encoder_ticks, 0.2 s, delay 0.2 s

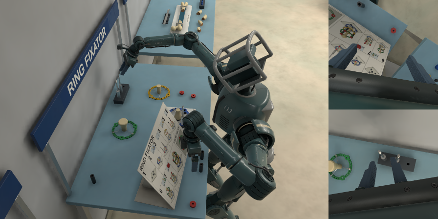R joints 126 61 -124 72 -72 59 -2, 607 -458 219, 56 9 -82, 14 -99 0, 32. L joints 142 62 -106 114 -56 108 -127, 334 279 296, 0 0 -100, 0 100 0, 110. Torso joints 351. Base. Camera 503 971 1245, -7 -72 -69, -99 13 -3
3481,2740,640,2867,1224,2719,2027,32,3666,2759,839,3340,1415,3280,607,110,351,0,0,2048

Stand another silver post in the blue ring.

3401,2670,668,2717,1212,2700,2067,32,3665,2760,839,3343,1413,3278,608,110,353,0,0,2048
